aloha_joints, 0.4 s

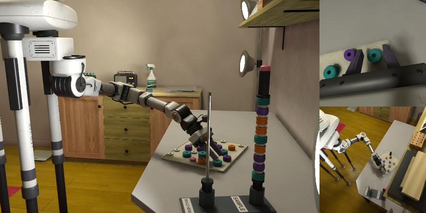R joints -66 78 103 112 125 38 -26, 817 -24 53, 63 -40 -67, -54 -84 0, 46. Torso joints 671. Base. Camera 583 -1172 499, 0 98 -21, 100 -1 -1
[-1.153, 1.360, 1.795, 1.947, 2.183, 0.655, -0.449, 0.42, 0.671, 0.000, 0.000, 0.000]

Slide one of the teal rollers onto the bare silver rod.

[-1.153, 1.311, 1.828, 1.916, 2.230, 0.633, -0.438, 0.42, 0.671, 0.000, 0.000, 0.000]
